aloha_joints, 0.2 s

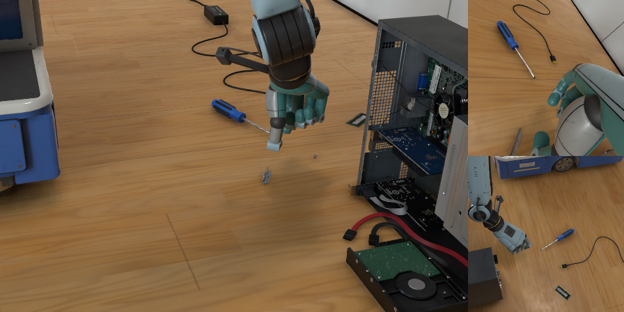R joints -71 95 17 49 -99 -35 34, 353 650 58, 0 -3 -100, -78 62 -2, 29, tips 20 23 128, 20 88 129, 7 52 89, -12 48 79, -26 47 71. Camera 1283 236 573, -83 29 -47, 32 95 3
[-1.231, 1.664, 0.293, 0.862, -1.730, -0.605, 0.594, 0.25, 0.020, 0.023, 0.128, 0.020, 0.088, 0.129, 0.007, 0.052, 0.089, -0.012, 0.048, 0.079, -0.026, 0.047, 0.071]

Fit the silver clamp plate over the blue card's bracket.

[-1.177, 1.709, 0.279, 0.832, -1.820, -0.696, 0.531, 0.25, 0.020, 0.023, 0.128, 0.020, 0.088, 0.129, 0.007, 0.052, 0.089, -0.012, 0.048, 0.079, -0.026, 0.047, 0.071]
